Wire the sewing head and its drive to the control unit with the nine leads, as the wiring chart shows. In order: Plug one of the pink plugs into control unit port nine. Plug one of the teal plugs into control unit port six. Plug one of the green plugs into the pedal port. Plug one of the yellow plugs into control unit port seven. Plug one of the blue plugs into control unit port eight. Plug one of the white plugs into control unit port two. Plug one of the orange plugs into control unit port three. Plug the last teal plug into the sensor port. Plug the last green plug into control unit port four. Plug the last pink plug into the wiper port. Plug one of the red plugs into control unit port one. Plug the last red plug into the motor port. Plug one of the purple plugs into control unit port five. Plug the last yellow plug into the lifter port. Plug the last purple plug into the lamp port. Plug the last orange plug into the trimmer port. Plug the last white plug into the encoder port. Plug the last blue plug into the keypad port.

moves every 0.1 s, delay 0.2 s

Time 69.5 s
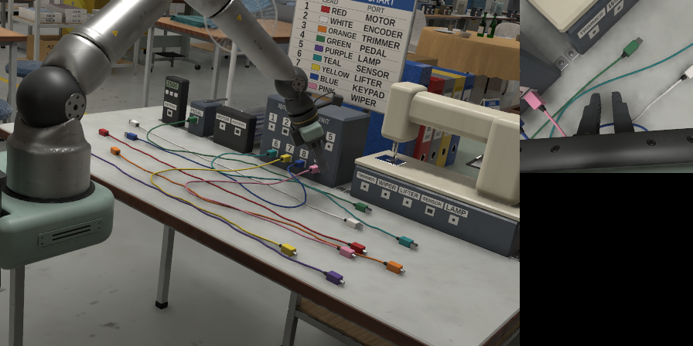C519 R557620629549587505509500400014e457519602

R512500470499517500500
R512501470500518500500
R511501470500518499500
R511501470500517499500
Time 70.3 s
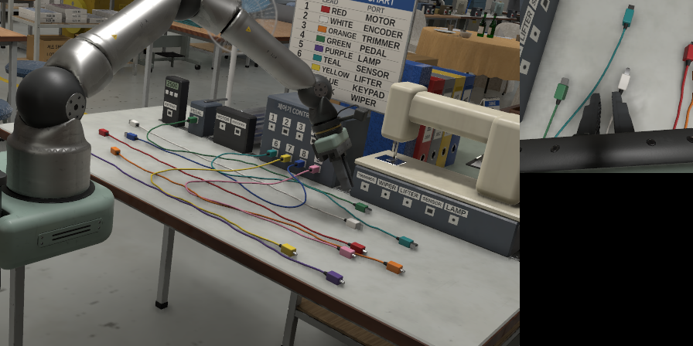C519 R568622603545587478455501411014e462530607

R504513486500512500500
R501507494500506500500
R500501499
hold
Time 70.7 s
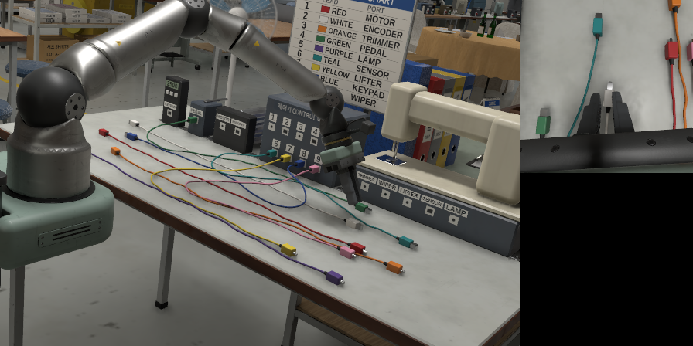C519 R571626597540587470440500420014e465538609

R500500500
R501502499502501498500
R502507498506503495500
R503511498508505492500
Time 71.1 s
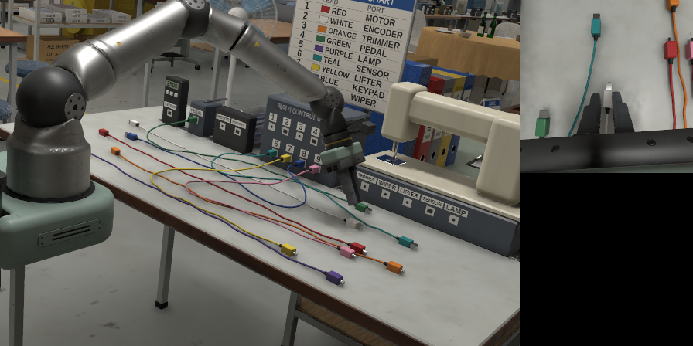C519 R571627597541586471439502421014e465538609

R503512497509506492500
R503512498509506492500
R504511497509506491500
R503509498506505493500
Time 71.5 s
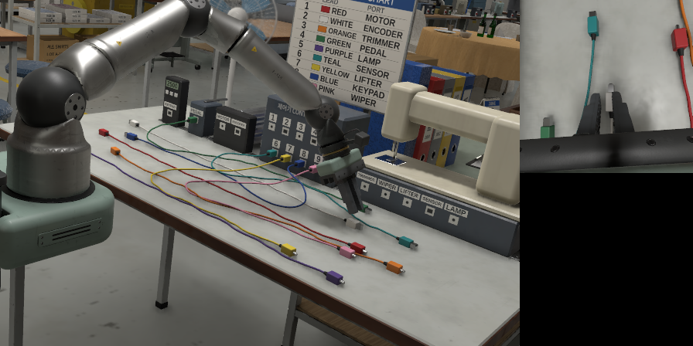C519 R573632595549584480433522429014e466537608

R501506499
R499504499501500499500
R496504496
R492504493
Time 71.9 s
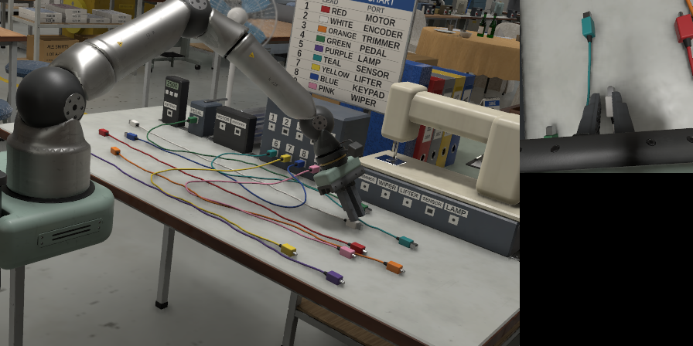C519 R573634595553583482433528432013e466536608

R490503491
R489503491
R492502492
R494500494
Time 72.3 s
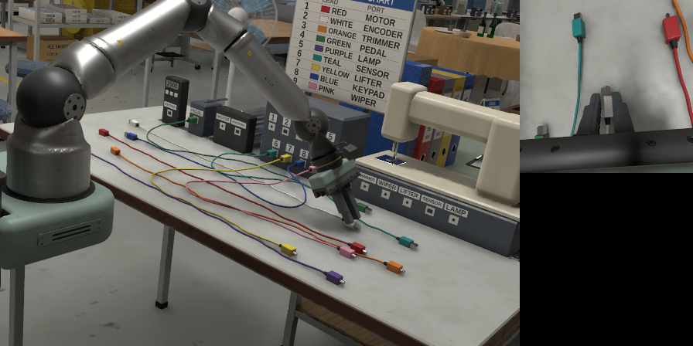C519 R569635591553583482433528432014e465533606

R497496498
R500493502497500504514
R501493505492500509500
R501494508489500512500e497527517
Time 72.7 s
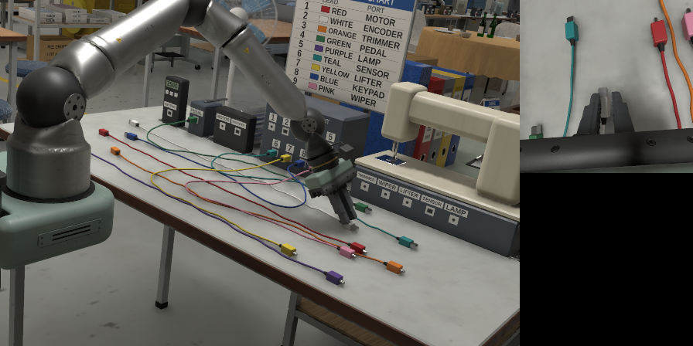C519 R568633590549584479431523431028e464532607

R501494508488500513500
R501495505490500510500
R501497502495501505500
hold
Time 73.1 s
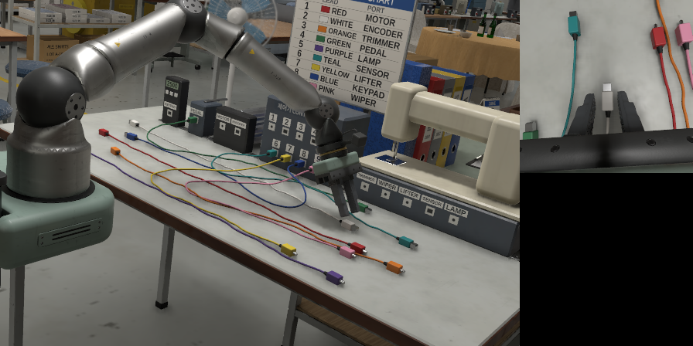C519 R568631593536586465430501429028e464542612

hold
hold
hold
R499506500500502500500
R499511500500504500500
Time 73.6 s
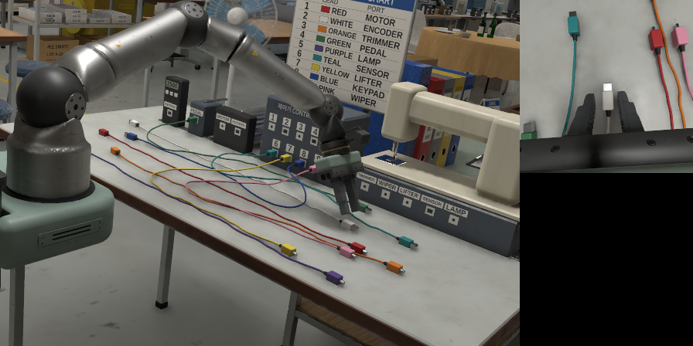C519 R568631593535587465429500429028e465543612

R500516500500503500500
R500517499500501500494
R500512500
R500505500
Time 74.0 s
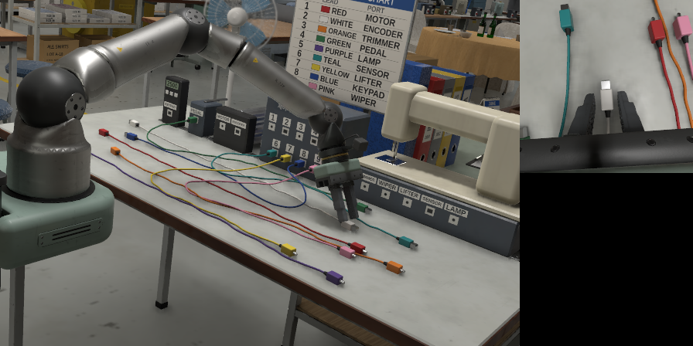C519 R568637593534587463426500432026e466548613

R500502500
hold
R500500500500500500478
hold
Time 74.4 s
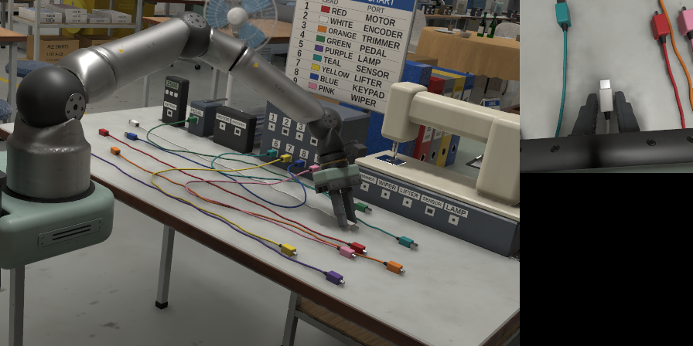C519 R568638593534587463426500432022e467549613

hold
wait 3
R499486501500497500500
R498471502500493500500
R493465505500487500500
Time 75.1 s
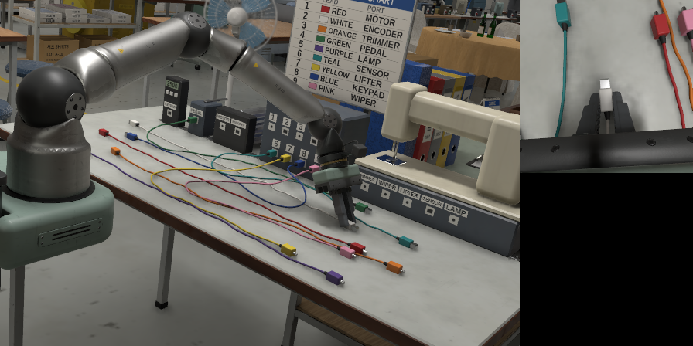C519 R568636593535587464428500431015e466546612

R486468509500483500500
R478474514500482500500
R473480517500482500500
R471486520500482500500
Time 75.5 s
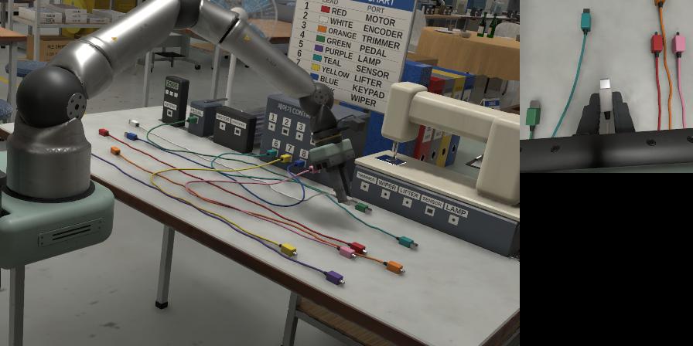C519 R560621598543587475449500414015e457529609

R470489522500482500500
R472490526500482500500
R474491530500482501500
R478492533500482501500
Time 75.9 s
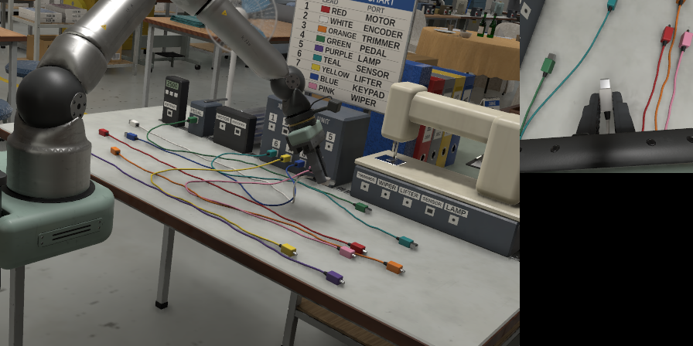C519 R547616608549586488476500403015e445515605

R481492534500482500500
R482493536500482500500
R484493537500482500500
R486493538500481500500
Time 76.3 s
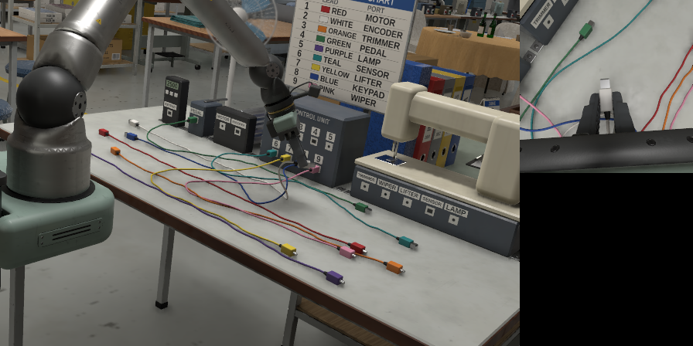C519 R538613621550586500500500400015e440508600

R487493539500481500500
R488493539500482500500
R488494539501482500500
R488495538501482501500
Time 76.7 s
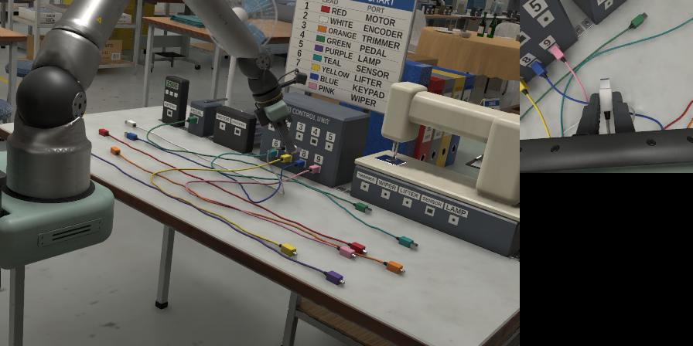C519 R531610640548586516532500405015e439504597

R488494539500482501500
R488496540500481500500
R490498540500481500500
R493501540501482500500
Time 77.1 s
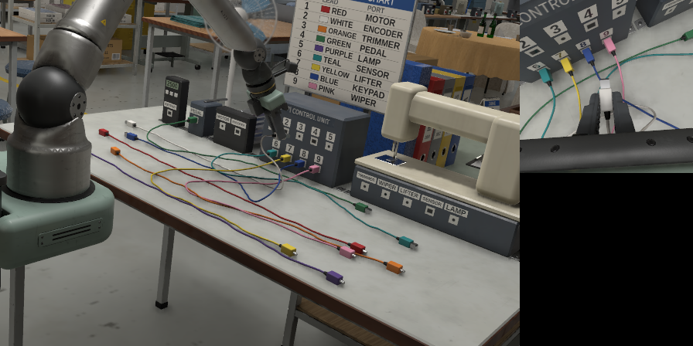C519 R525608655542587527554500416015e443503594

R495505539501482500500
R502513531500486500500
R507518522500491500500
R506513512
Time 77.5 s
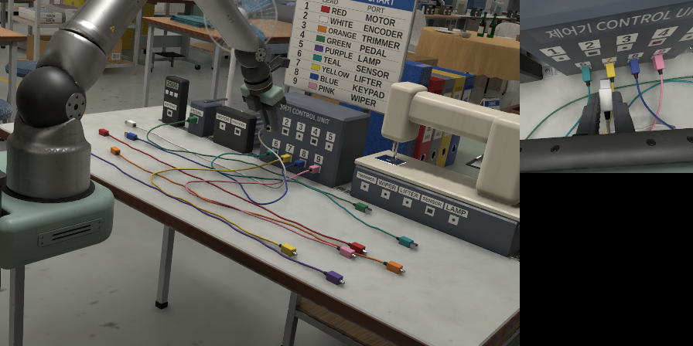C519 R523610671534587537574499433015e451508596

R502504503501499500500
hold
hold
R505500505
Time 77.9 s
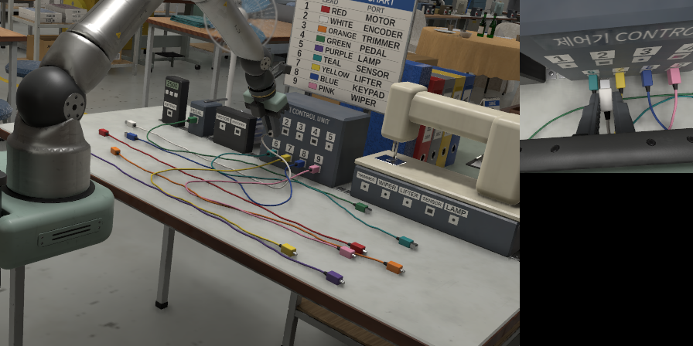C519 R524613675533586539577500436015e455511597

R510500510
R510501510e502511509
R507500508e501509508
R506500508500500500500
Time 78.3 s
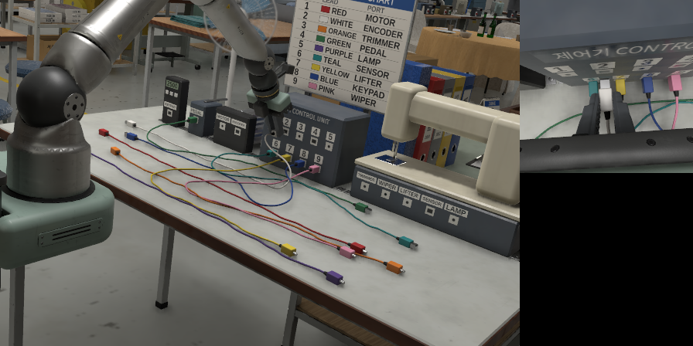C519 R527614678532586538576500436015e456515599

R508500508
R507500508
R507500508
R507500508
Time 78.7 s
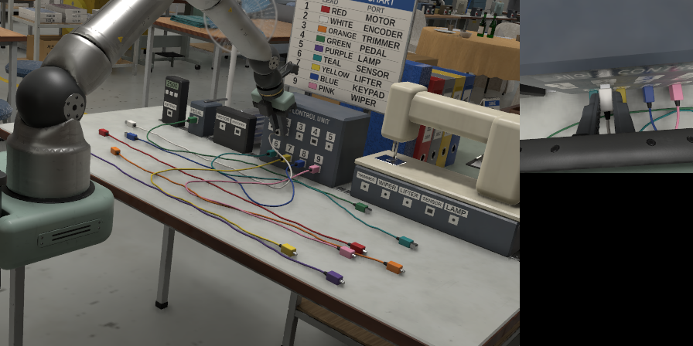C519 R529613680532587537576500435015e457518601

hold
hold
R501500502501500499500
R499500499500500500500
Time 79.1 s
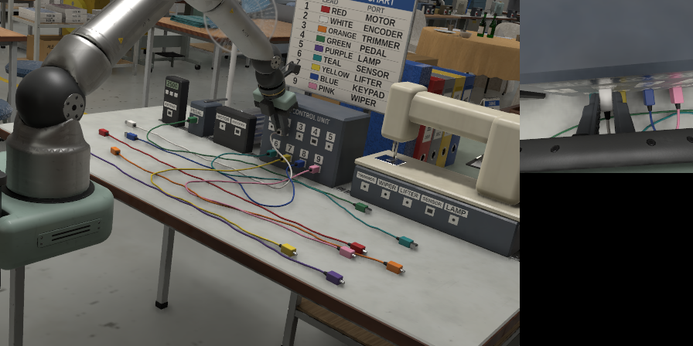C519 R530613681532587537576500435015e457519602

R498500499
hold
hold
R500500500500500500500
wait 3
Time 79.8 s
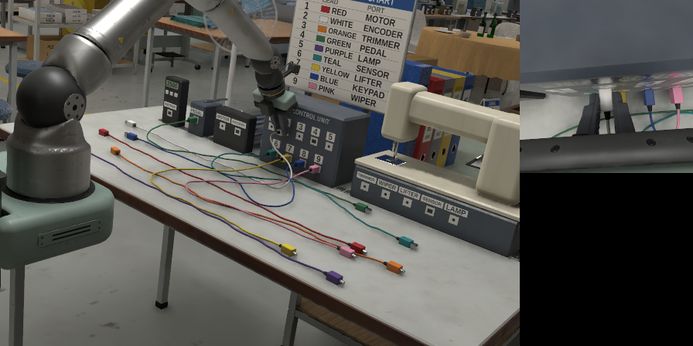C519 R530613681532587537576500435015e457518602

R500500500500500500515
hold
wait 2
R497495498500499500500
R489484492500498501500
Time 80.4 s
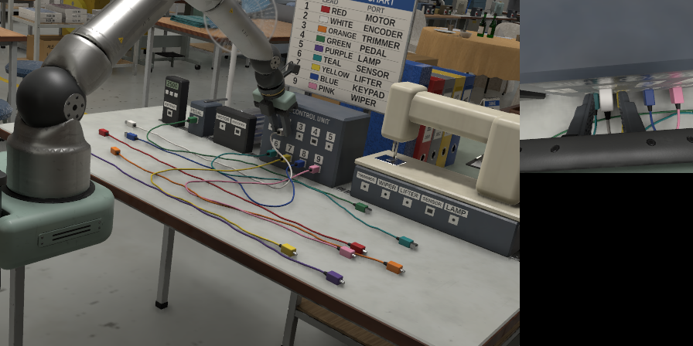C519 R530613681532587537576500435030e457518602

R478477489500495501500
R464482491500489500500
R455492495499484500500
R451500497499483500500
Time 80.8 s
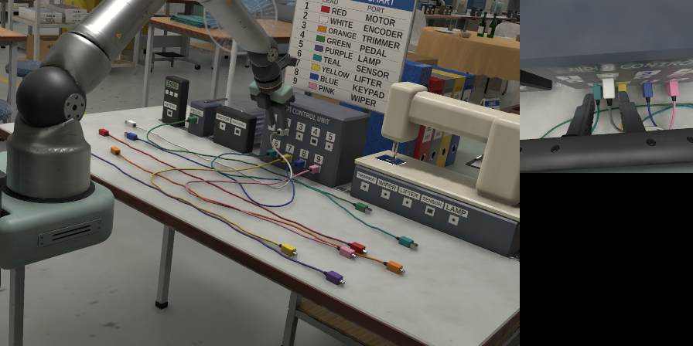C519 R520606677528587540582500443030e453508594

R451505498500483500500
R451508500500483500500
R451509500500483500500
R450510500500483501500
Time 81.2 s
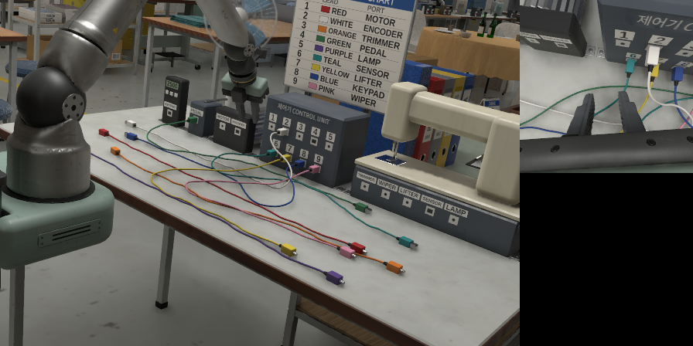C519 R499607675517587546594499466030e451501587

R451508500500483501500
R451509500500483501500
R451509500500483500500
R451509499500483500500
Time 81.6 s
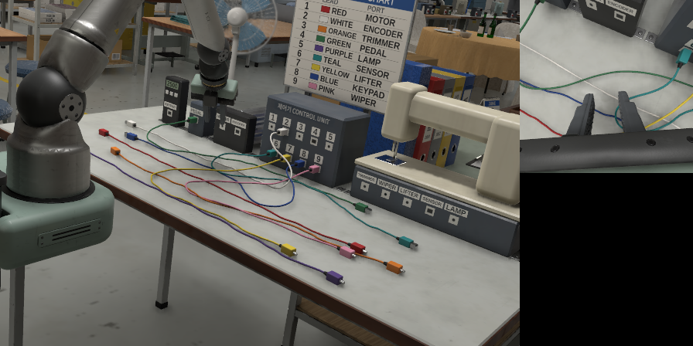C519 R479611674506587549599500489030e452499582

R450509499501483501500
R450509498500483501500
R451509499500483500500
R450509499500483500500
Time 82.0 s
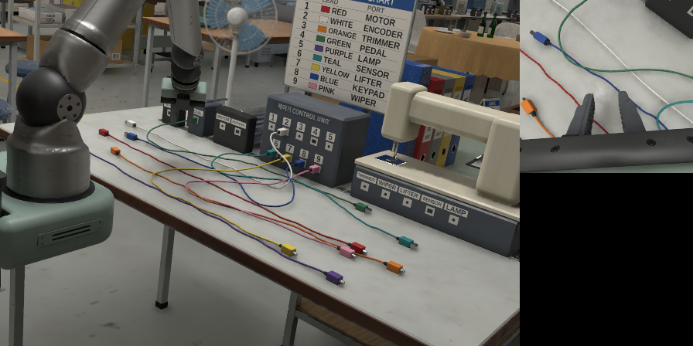C519 R457615672493587549599500515030e453499581

R452510498500483501500
R452511498500483501500
R456513499500484500500
R465518499500486500500
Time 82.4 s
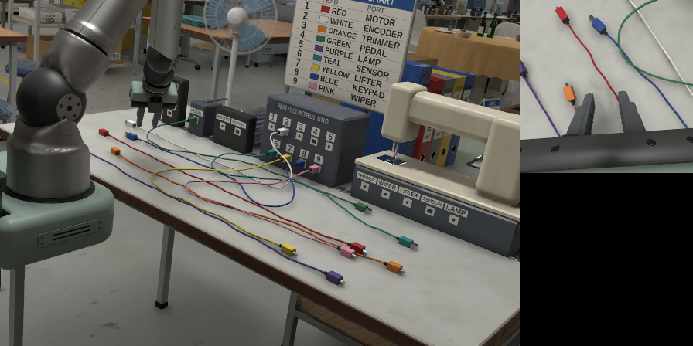C519 R435619671480587545592500540030e454501585

R477518499500489501500
R491510499
hold
R500500500500500500500
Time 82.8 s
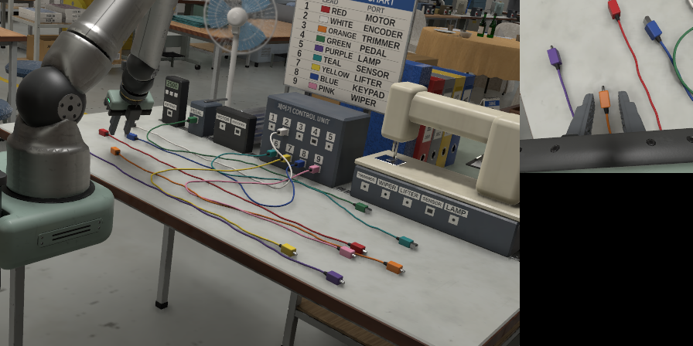C519 R422626670472587541582500557030e456506590

hold
R500505500500499500500
R500518499500497500500
R500527500500497500500
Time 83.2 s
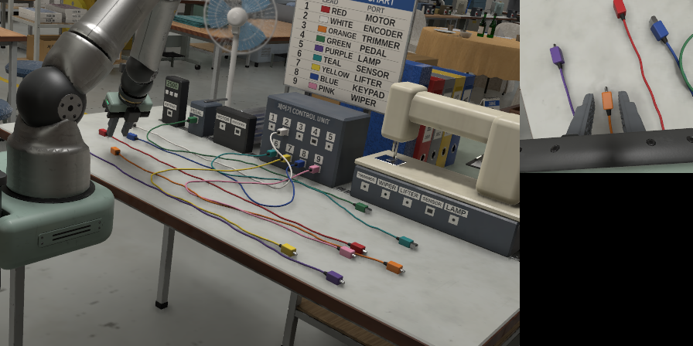C519 R422627670471587541582500557030e456507590

R500526500
R500518500501499500492
R501509500
R501504500
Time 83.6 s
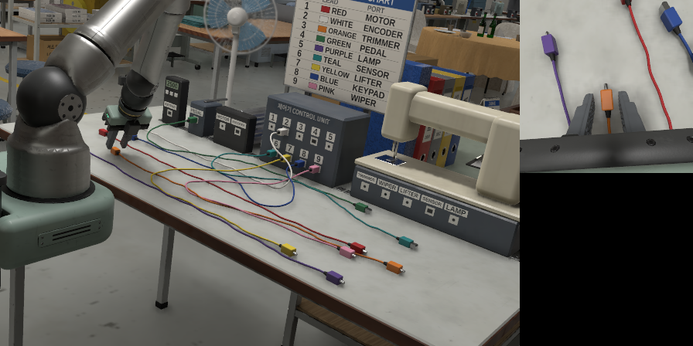C519 R422638669470586540580500560022e460514596

hold
R500500500
R500500500500500500478
hold
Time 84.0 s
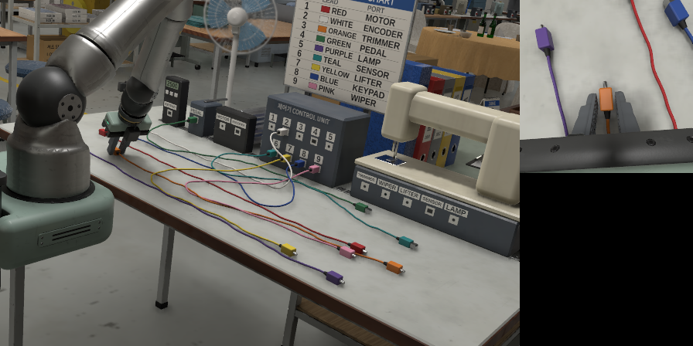C519 R422639670470586540580500560022e461515596

R500500500
hold
hold
hold
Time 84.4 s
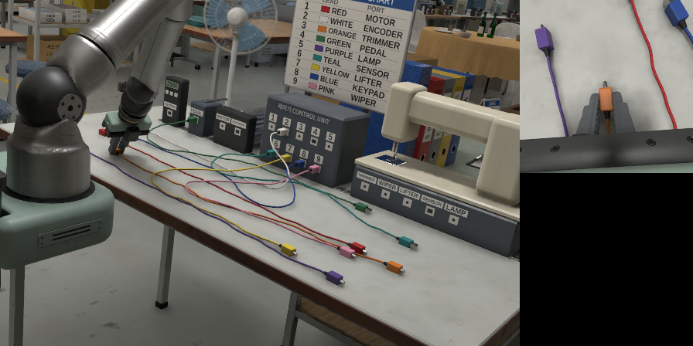C519 R422639669470586540580500560015e461515596

R500484500500503500500
R502467501500506500500
R509458505500510499500
R517459511499513500500
R526464518499514500500
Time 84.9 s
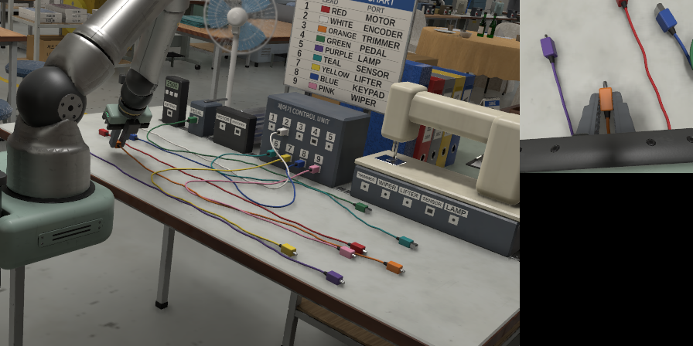C519 R424627671474586543585499553015e455506590

R534471522500515500500
R538478525500515500500
R541483524500515500500
R545487521501515500500e493502507
